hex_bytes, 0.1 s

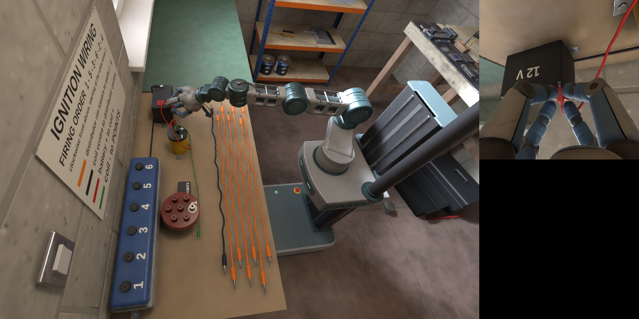R -183 775 769, -73 64 23, -65 -54 -53, 17, tips 0 -15 157, 19 0 158, 0 21 157, -20 0 157. Base. Camera 1715, 11 83 55, 99 -14 0

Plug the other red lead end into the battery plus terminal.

7FF7FF820800800800FBC800800800800800800800800800800800800800800800
